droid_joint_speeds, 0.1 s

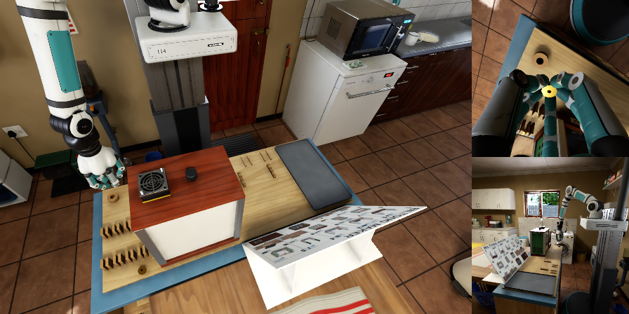R joints 42 52 111 0 17 -108, 403 -314 118, 0 -1 -100, 40 92 0, 18, tips 0 -17 146, 14 -5 146, 10 13 147, -10 15 147, -17 -6 147. Torso joints 987. Base. Camera 940 -98 757, -60 25 -76, 35 94 4

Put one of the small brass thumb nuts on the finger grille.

[-0.19, -0.42, -0.05, 0.16, 0.51, -0.92, 0.98, 0.000, 0.000, 0.000, -0.016, 0.008, -0.011, 0.000, -0.010, -0.010, 0.011, -0.010, -0.010, 0.010, 0.010, 0.000, 0.000, 0.000, 0.000, 0.00]
